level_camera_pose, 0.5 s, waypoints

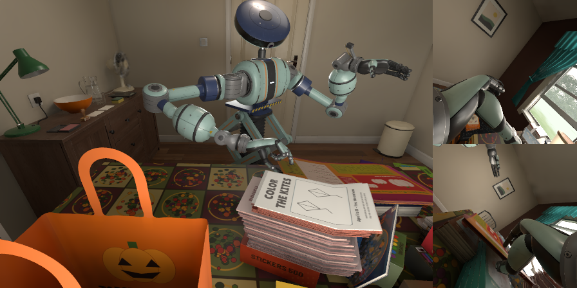R 212 378 586, 57 69 -45, 78 -63 3, 20, tips 15 22 124, 16 71 125, 6 44 74, -10 40 66. L 658 134 836, -10 28 -96, -99 10 14, 96, tips 15 12 123, 21 -106 124, 4 -106 125, -13 -107 122. Camera 476, -1 45 90, 100 3 0
R553594397557569455578437503020t500500500i500500500m500500500r500500500 L665533459490528404401510514096t500500500i500500500m500500500r500500500

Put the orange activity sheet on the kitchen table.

R555590397560566455575434504021i500501500m500500502r500500501
